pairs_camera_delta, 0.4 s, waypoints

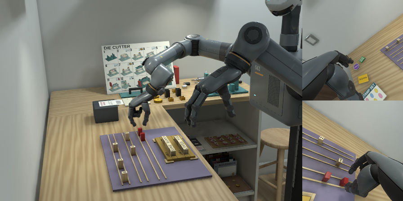R -49 91 1548, 4 95 30, -100 1 8, 13, tips 17 26 124, 25 67 125, 6 43 75, -13 40 67. L 153 39 960, 4 95 31, 96 -11 24, 96, tips 17 13 122, 29 -106 123, 6 -107 125, -18 -107 121. Camera 1449, -4 -95 -31

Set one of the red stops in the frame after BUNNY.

R: position x=+2 y=+10 z=+2 rotation rx=+0.0 ry=+0.5 rz=+0.2 grip=-4 thumb thumb_x=+0 thumb_y=+4 thumb_z=+0 index index_x=+0 index_y=-2 index_z=+0 middle middle_x=+0 middle_y=+0 middle_z=+0 ring ring_x=+0 ring_y=+0 ring_z=+0 | L: position x=+0 y=+0 z=+0 rotation rx=+0.0 ry=-0.1 rz=+0.0
